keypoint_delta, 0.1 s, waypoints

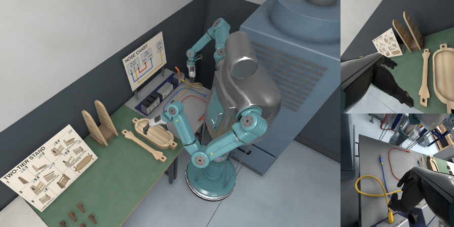R 162 1217 1304, -8 97 24, 7 24 -97, 13, tips 18 28 106, 17 66 108, 6 44 75. L -84 1029 683, 0 100 0, 99 0 13, 96, tips 15 12 123, 21 -106 124, 4 -106 125. Base. Camera 1315, 0 79 62, 100 0 0

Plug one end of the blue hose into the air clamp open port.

R526491495472502481498502478t501500500i500500500m500500500 L500500500 B500499500
